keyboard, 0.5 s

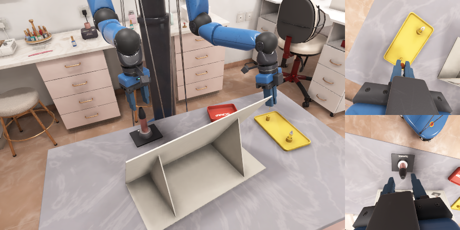R -151 468 665, 0 100 0, 75 0 66, 46. L 339 535 717, 19 96 -23, -77 0 -64, 11. Base. Camera 630, -4 62 78, 100 7 0

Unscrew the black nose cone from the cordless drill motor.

R> f20 L> d2 f14 s1 x11
